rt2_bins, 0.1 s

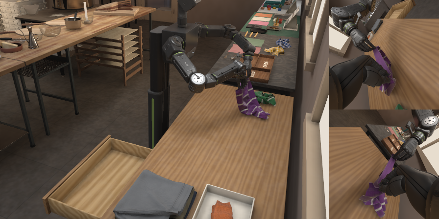R 496 -50 1023, 15 0 -99, -2 100 0, 0, tips 13 37 104, 18 45 106, 2 39 106, -10 38 102, -23 40 91. L 493 143 1023, 14 0 -99, -1 100 0, 0, tips 13 -34 105, 18 -44 106, 6 -45 107, -11 -38 102, -23 -40 92. Base. Camera 747 -1844 1836, -35 80 -49, 91 41 1

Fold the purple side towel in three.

0 132 124 138 128 127 126 255 128 128 128 128 128 128 128 128 128 128 128 128 128 128 128 131 124 138 128 127 130 254 128 128 128 128 128 128 128 128 128 128 128 128 128 128 128 128 128 128
